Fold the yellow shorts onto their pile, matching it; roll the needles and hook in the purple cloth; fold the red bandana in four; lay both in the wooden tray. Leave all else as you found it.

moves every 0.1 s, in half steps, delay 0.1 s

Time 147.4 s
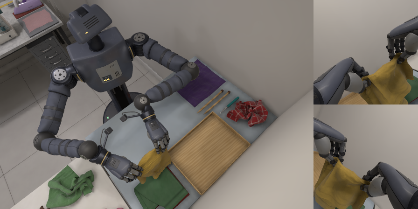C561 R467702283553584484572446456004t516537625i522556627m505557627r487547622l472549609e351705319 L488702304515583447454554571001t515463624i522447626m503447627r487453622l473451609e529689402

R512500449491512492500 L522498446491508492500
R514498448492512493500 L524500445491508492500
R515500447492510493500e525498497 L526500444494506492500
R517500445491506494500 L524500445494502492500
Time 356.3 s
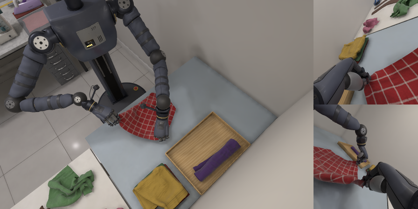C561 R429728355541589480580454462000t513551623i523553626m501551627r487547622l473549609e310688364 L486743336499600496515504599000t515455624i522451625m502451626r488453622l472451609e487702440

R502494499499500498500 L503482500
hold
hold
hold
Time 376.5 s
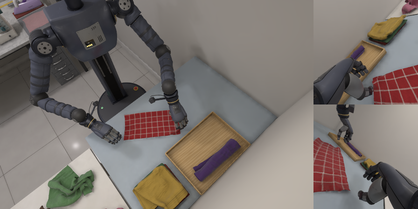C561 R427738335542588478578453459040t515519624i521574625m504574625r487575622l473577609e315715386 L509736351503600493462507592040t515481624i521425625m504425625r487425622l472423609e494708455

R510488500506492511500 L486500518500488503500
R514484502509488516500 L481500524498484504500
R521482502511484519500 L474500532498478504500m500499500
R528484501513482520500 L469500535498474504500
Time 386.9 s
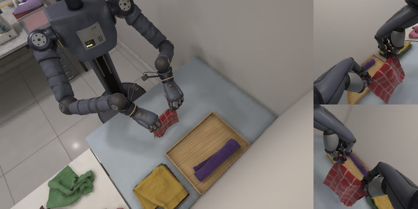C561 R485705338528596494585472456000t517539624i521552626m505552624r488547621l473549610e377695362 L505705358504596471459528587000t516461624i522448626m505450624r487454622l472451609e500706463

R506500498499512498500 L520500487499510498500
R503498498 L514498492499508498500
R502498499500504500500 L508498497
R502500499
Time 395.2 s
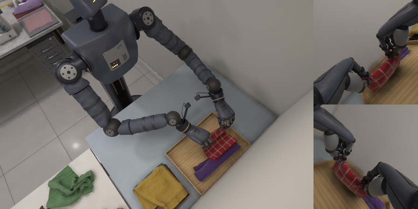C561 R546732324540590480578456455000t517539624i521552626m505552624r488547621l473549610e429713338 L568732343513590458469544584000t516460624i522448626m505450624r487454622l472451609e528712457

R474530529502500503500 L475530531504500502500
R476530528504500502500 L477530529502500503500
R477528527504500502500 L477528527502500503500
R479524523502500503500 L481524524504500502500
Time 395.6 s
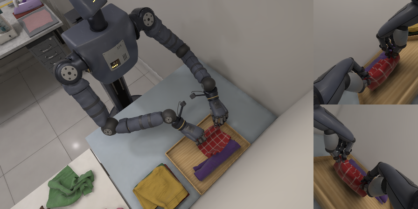C561 R541739330538591482578458454000t517539624i521552626m505552624r488547621l473549610e424718341 L563738349511591460468542585000t516460624i522448626m505450624r487454622l472451609e525715463

R483520520502500503500 L485520521504500502500
R486516515 L487518517
R488514511501500502500e490504500 L490514513501500502500
R493508508 L493508508
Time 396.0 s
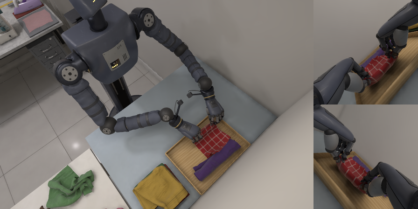C561 R537743335536592484579460453000t517539624i521552626m505552624r488547621l473549610e421721344 L560743354510592462467539586000t516460624i522448626m505450624r487454622l472451609e522716468

R495504504 L496504505
R497504502
R498502501
hold
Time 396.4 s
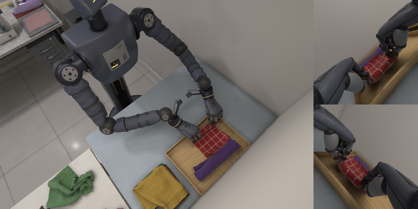C561 R536744336536592484579461453000t517539624i521552626m505552624r488547621l473549610e420721344 L559744355510592462467539586000t516460624i522448626m505450624r487454622l472451609e522717469

hold
R498504501 L498504501
R495508504 L496510505
R493514508499500498500 L493514508
R492514509 L494512509499500498500
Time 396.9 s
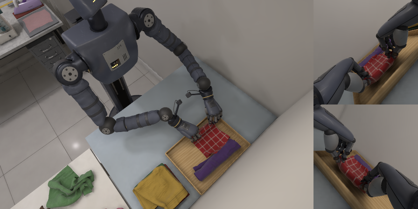C561 R536745336536592484579461453000t517539624i521552626m505552624r488547621l473549610e420721344 L558745355510592462467539586000t516460624i522448626m505450624r487454622l472451609e521717470

R493512508 L494512509
R494510505 L495512506499500498500
R497508502
R498502501499500498500
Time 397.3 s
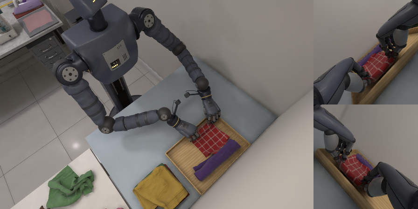C561 R535748338537592483579460454000t517539624i521552626m505552624r488547621l473549610e418723346 L557748357511591461468540586000t516460624i522448626m505450624r487454622l472451609e519718471

hold
hold
R500498497t503535481i497478489 L500498500t504466482r500499500
R502496496t502525488i498486494m499499498r499506501l499505500 L502496499t502477489i498515493m500502498r500494500l499495501
R504492495t499503497i499505500m499509501r500510500l498511501 L503492498t500498497i499498498m499490500r499488500l499488501
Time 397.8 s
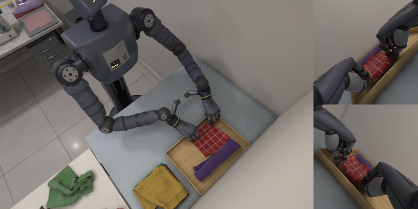C561 R535748338537591483579459454000t517539624i522552626m505552624r488547621l473549610e417723346 L557748357511591461468540586000t516460624i522448626m505450624r487453622l472451609e519718471

R504488495t498488500i500514499m499515501r499522502l499521501 L504488495t499513501i499486500m499483501r500480500l500484501
R502482496t499484501i501516500m500515502r500516500l500516500 L502482496t498517501i497484500m500483501l501484500
R500478500t499483502i501513499l501509499 L500478497t499516502i498485500m500490501r501489500
R498472501t500493501i500505500r501504499l501504499 L498472501t500507500i498494499l501494499
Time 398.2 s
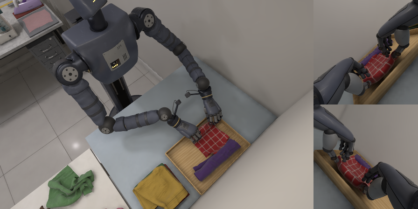C561 R535745337537591483579459454017t515532624i521564626m504565625r487565623l471567611e418722345 L558745356511591461468540586017t515469624i522437626m504435625r487435622l472435610e520717471

R497468502m500501500 L498468504t500501500i499498500
R497464502t500501500r500501500 L498464504
R496462505m500499500 L498464507i500501500
R493464508e503492488 L494464509i500501500
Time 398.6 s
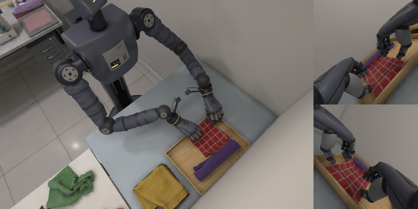C561 R535739337537591483579459454029t515525625i521569626m504569625r488569622l472571610e419721344 L558739356511591461468540586029t515475624i521431626m504432625r488431622l473429609e522716471

R488466511 L493464510
R486468511 L491468514
R486470511 L492470516
R487474510 L492474516
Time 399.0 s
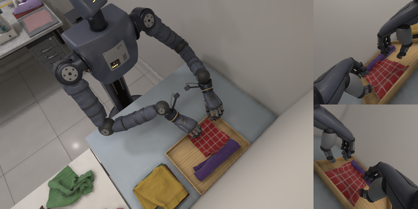C561 R533731339537591483579459454028t515525625i521569626m504568626r487569622l472571610e419720342 L556731359511591461468540586028t515475624i521432626m504432625r488431622l473429609e523715473

R487478510 L492478513
R489482508 L494484512
R492486506 L494488509
R495492504 L496492508
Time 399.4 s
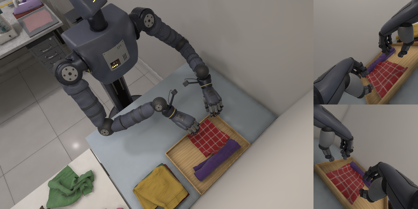C561 R530726341537591483579459454028t515525625i521569626m504568626r487569622l472571610e419720342 L555726362511591461468540586028t515475624i521432626m504432625r488431622l473429609e524713476

R497494502 L498494504
hold
L500498500
hold
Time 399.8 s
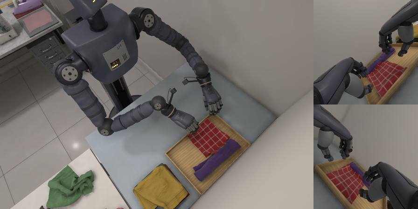C561 R529725342537591483579459454028t515525625i521569626m504568626r487569622l472571610e419720342 L554725363511592461468540586028t515475624i521432626m504432625r488431622l473429609e524713477

hold
R493498500t500492500i500507500m500508500r500508500l500508500 L496496501t500508500i500491500m500492500r500492500l500492500
R484494499t500484500i500516500m500515500r500516500l500516500 L491494502499498498500t500517500i500483500m500484500r500484500l500483500
R472486496499502498500t500477500i500523500m500522500r500523500l500519499 L482488503t500524500i500476500m500481500r500478500l500478498
R461480494497504500500t500481500i500519500m500518500r500519500l501515498 L474480505497496500500t500519500m500482500r500482500l500484497
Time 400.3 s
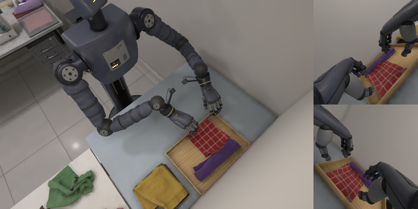C561 R527724341537591483579459454049t515515625i521579626m504579626r487580622l472583610e417721342 L553724363512591461467541585050t515486625i521420626m504421626r487420622l472416609e524713477

R452478493496506498500m500512499 L469476505496494498500m500488500l500492498
R448476494496506498500l500505498 L466476505498494497500l500497499
R446474495498506497500m500502500 L466476508498496497500i500499500
R447474492498506497500e465500486 L466476508498496497500
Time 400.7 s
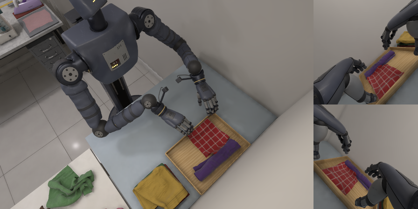C561 R517719340538590479576456452079t515500625i521594626m504594625r487595622l473594608e411722340 L547719364515590459465543583079t515501624i521406626m504406626r487406622l472404607e520716477

R447476492496506498500 L466474505498494497500
R448474494496506498500 L466474505496494498500
R450474492496506498500 L465474506496494498500
R447476492497504500500 L465474506498494497500
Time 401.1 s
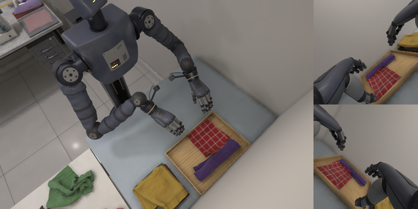C561 R506713338539588475573453449080t515500625i521594626m504594625r487595622l472596607e403722338 L539714365518589458462546580080t515501624i521406626m504406626r487406622l473406607e517719477

R448476494497504500500 L465474506498496497500
R450474492496506498500 L466476505498496497500
R452476493496506498500 L469478505498496497500
R456480495498504497500 L472480506497496500500
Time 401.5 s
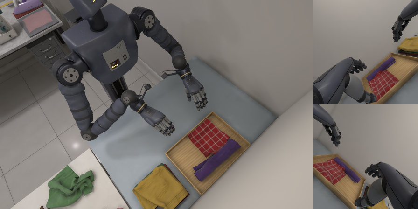C561 R494708336540587471570451448080t515500625i521594626m504594625r487595622l472596607e396722337 L532708366522587456460549578080t515501624i521406626m504406626r487406622l473406607e513721474

R466486495499504498500 L478486504497496500500
R480490497 L487492502
L496496501
R500500500
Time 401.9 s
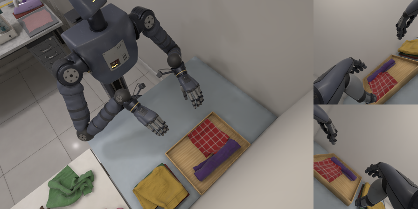C561 R488705335540586470568450447080t515500625i521594626m504594625r487595622l472596607e391722336 L528705367524586456459550576080t515501624i521406626m504406626r487406622l473406607e511723472

hold
hold
hold
hold
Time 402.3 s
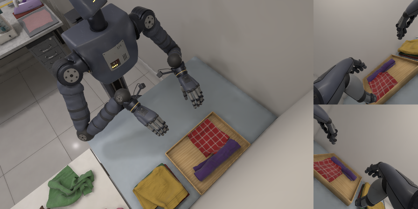C561 R488705335540587470568450447080t515500625i521594626m504594625r487595622l472596607e391722336 L528705367524586456459550576080t515501624i521406626m504406626r487406622l473406607e511723472

hold
hold
hold
hold
